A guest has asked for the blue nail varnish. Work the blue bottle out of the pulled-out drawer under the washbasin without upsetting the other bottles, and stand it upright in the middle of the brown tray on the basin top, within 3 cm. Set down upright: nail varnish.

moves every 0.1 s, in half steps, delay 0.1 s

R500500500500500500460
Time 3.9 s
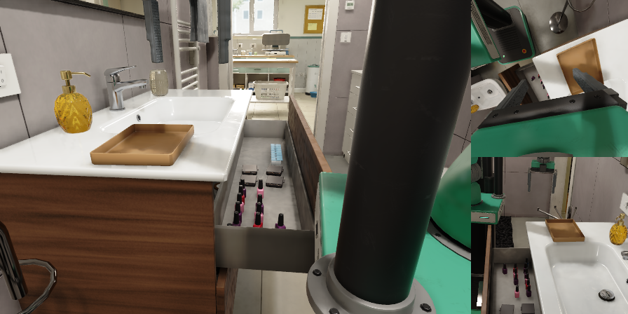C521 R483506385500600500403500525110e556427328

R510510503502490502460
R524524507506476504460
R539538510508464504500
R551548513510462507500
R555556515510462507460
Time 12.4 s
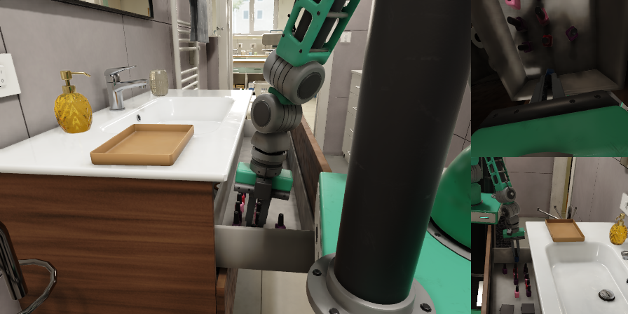C521 R512594388486599502598514489013e548446352

R514398499
R516388499
R516384499498500498500
R518384497
R518384497498500496500
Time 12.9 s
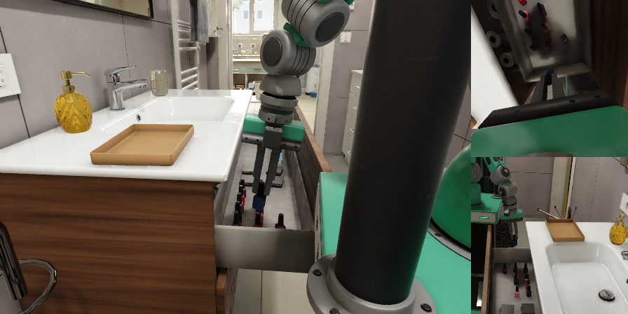C521 R516567388486599502598514488013e560433335

R516382499498500496500
R510382503498500496500
R494386508498500496500
R475390513498498496500
R449404519498498496500
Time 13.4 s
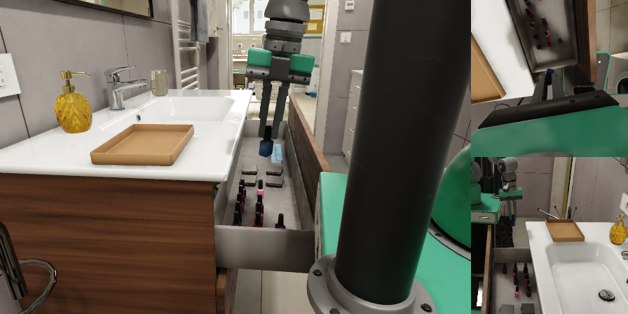C521 R518537388489599502599512488013e570427318

R424424528498500496500
R404450535
R394474536498500498500
R390492538
R390502538500500500500
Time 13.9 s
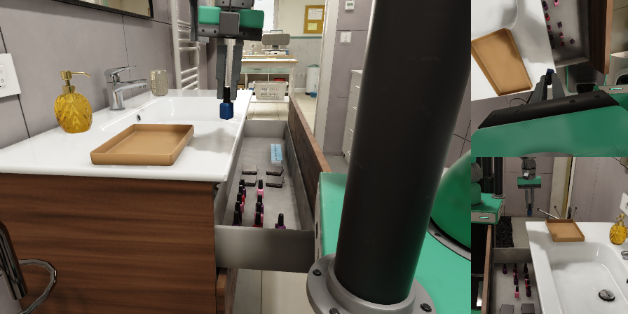C521 R496523396493600500599507489013e562427327

R388506538502500498500
R388508538
R390514536500500500500
R396524536500502500500
R410536531
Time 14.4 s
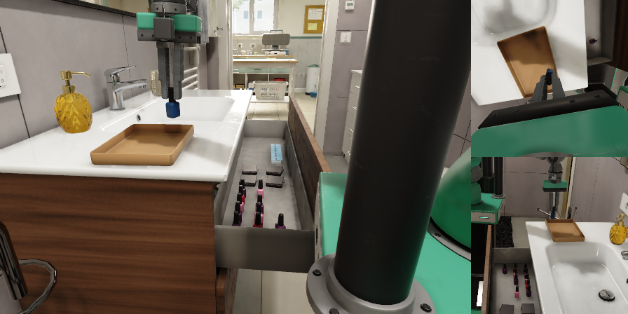C521 R468525405495600500599505489013e542437343

R433544524502500500500
R459544514
R481538509
R494526504
hold
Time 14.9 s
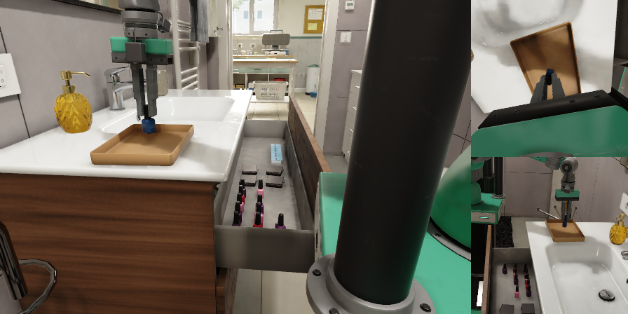C521 R455535409496600500599504489013e529448351

hold
hold
hold
R500512500
R500524500
R500528500
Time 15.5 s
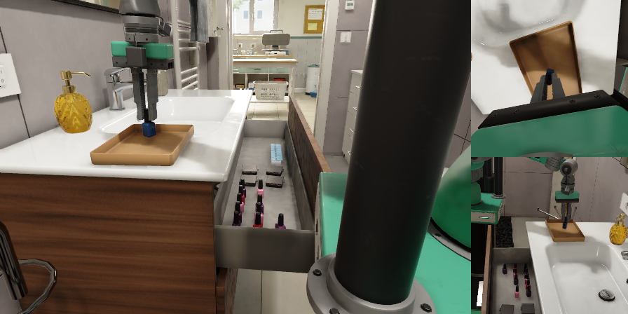C521 R455537409495600501599505489013e529449351

R500520500
R500512500
R500508500500500500527
R500504500
hold
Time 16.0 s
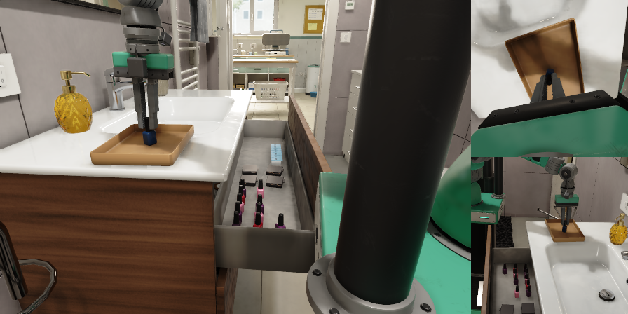C521 R455541409495600501599505489013e528450352

hold
hold
hold
hold
hold
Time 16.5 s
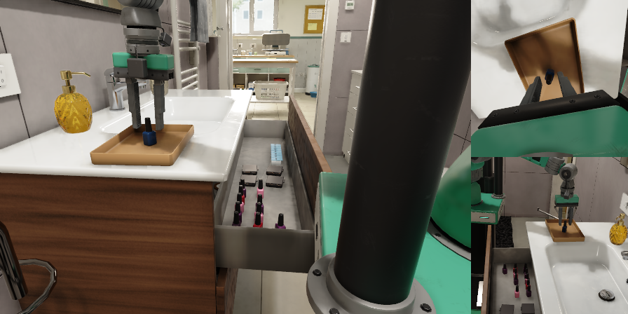C521 R455542409495600501599505489040e528450352

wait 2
R502486500500500500540
R502468500500500500540
R504444498500500500540
R504430498500500500540
R504424500500500500533
R504428500
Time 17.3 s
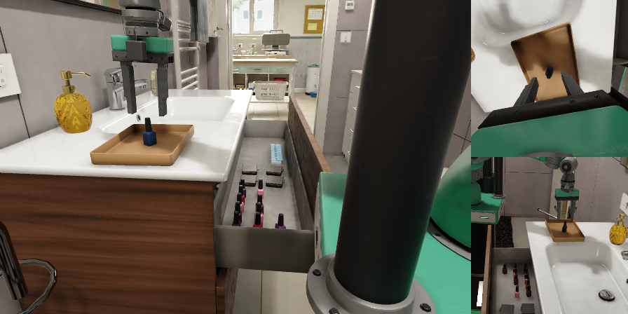C521 R456532409495600501599505489062e530447351

R504444500
R504462500
R502482500
hold
hold
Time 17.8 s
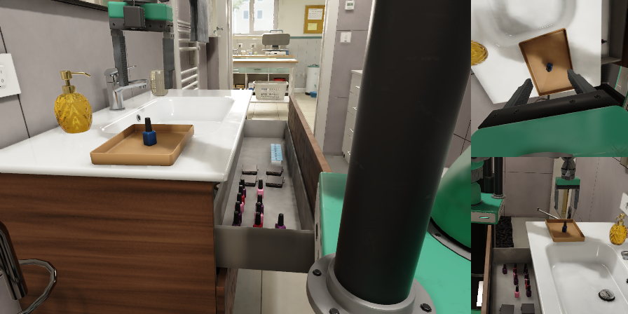C521 R456519409495600501599505489086e531445350

hold
hold
hold
hold
hold
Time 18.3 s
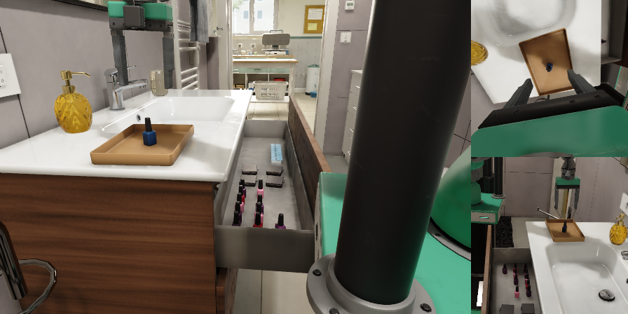C521 R456519409495600501599505489086e531445350

hold
hold
hold
hold
hold
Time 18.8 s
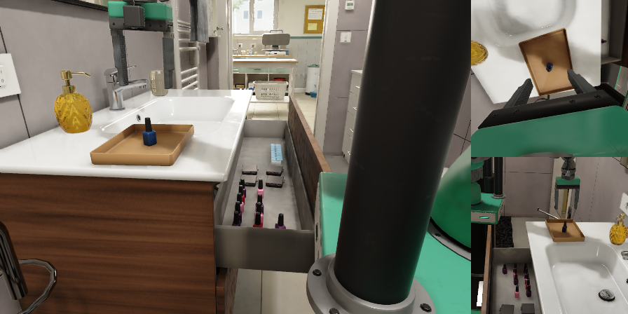C521 R456519409495600501599505489086e531445350

done
